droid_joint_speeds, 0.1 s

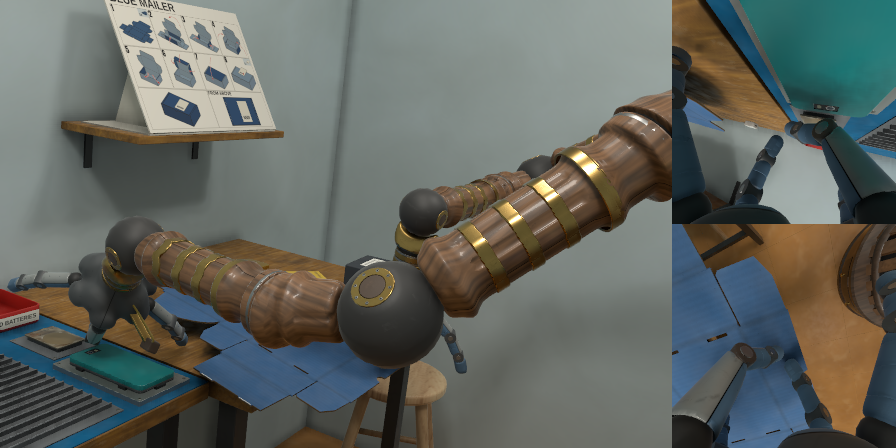R joints 33 61 -104 110 49 -89 -33, 565 -25 805, 15 -4 -99, -42 90 -10, 9, tips 0 -14 179, 140 0 161, 0 15 179, -141 0 160. L joints 46 49 -67 67 66 -44 -53, 949 298 858, 65 -40 -64, -29 66 -70, 10, tips 0 15 179, 140 0 161, 0 -15 179, -140 0 161. Torso joints 373. Base. Camera 78 1113 1309, 47 -86 -21, -86 -50 11

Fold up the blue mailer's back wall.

[0.03, -0.01, -0.09, 0.06, -0.18, 0.02, 0.09, 0.95, 0.000, 0.000, 0.000, 0.000, 0.000, 0.000, 0.000, 0.000, 0.000, 0.000, 0.000, 0.000, 0.00, 0.00, 0.00, 0.00, 0.00, 0.00, 0.00, 0.95, 0.000, 0.000, 0.000, 0.000, 0.000, 0.000, 0.000, 0.000, 0.000, 0.000, 0.000, 0.000, 0.000, 0.000, 0.000, 0.00]
